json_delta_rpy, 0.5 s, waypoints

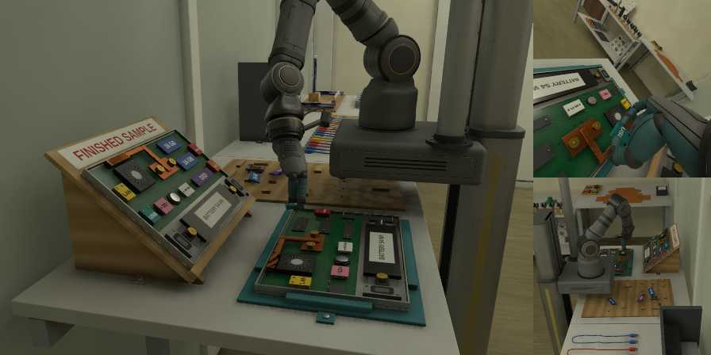R 206 398 852, -3 -8 -100, -26 96 -7, 11, tips 14 22 91, 15 54 92, 6 38 53. Base. Camera 91 1098 1124, 22 -93 -30, -97 -23 -1

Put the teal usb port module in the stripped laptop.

{"arm": {"position": {"x": -81.5, "y": 122.7, "z": -26.9}, "rotation": {"roll": -6.1, "pitch": -1.5, "yaw": -13.9}, "grip": 0.00, "thumb": {"thumb_x": 2.0, "thumb_y": 10.0, "thumb_z": -5.0}, "index": {"index_x": 1.4, "index_y": -10.1, "index_z": -4.6}, "middle": {"middle_x": 0.0, "middle_y": 0.0, "middle_z": -0.1}}}
